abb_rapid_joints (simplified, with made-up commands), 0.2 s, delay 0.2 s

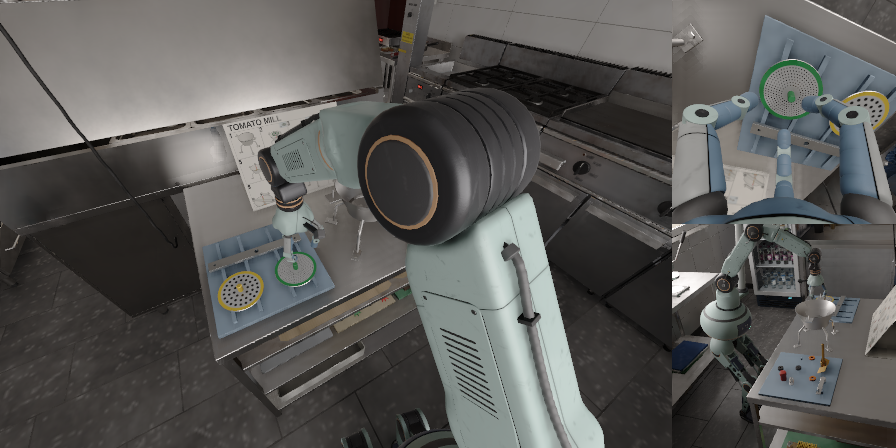R joints -18 24 90 -4 58 -70, 487 157 114, -1 -1 -100, 0 100 -1, 53, tips 0 -41 147, 27 16 147, -27 16 147. Torso joints 243. Base. Camera 52 187 632, 67 -20 -71, -29 -96 0
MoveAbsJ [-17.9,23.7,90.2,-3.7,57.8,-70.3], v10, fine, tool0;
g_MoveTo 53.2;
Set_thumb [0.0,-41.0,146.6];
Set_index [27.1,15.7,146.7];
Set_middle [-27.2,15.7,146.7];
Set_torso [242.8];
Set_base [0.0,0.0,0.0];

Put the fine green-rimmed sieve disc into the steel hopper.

MoveAbsJ [-19.1,26.5,90.4,-3.9,54.6,-68.9], v60, fine, tool0;
g_MoveTo 21.7;
Set_thumb [0.0,-24.4,143.6];
Set_index [9.9,6.2,140.7];
Set_middle [-9.9,6.2,140.7];
